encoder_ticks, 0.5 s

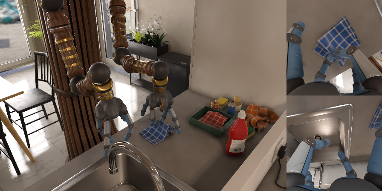R joints 5 15 17 111 0 -111 -51, 644 -422 1049, 26 -2 -96, 84 49 22, 41, tips 0 -30 179, 146 0 158, 0 30 179, -146 0 158. L joints -51 36 30 72 -18 -103 106, 662 -141 975, 0 0 -100, -10 -100 0, 0, tips 0 10 176, 116 0 177, 0 -9 175, -116 0 177. Torso joints 562. Base. Camera 1223 -991 1686, -54 69 -48, 80 60 -3
2108,2224,2236,3306,2048,790,1467,41,0,-30,179,146,0,158,0,30,179,-146,0,158,1467,2462,2391,2866,1845,871,3254,0,0,10,176,116,0,177,0,-9,175,-116,0,177,562,0,0,2048

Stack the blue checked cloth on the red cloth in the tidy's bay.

2108,2224,2236,3306,2048,790,1467,41,0,-31,179,146,0,157,-1,31,179,-146,0,157,1466,2469,2387,2893,1841,840,3250,0,0,-4,167,116,0,177,0,11,161,-116,0,177,562,0,0,2048
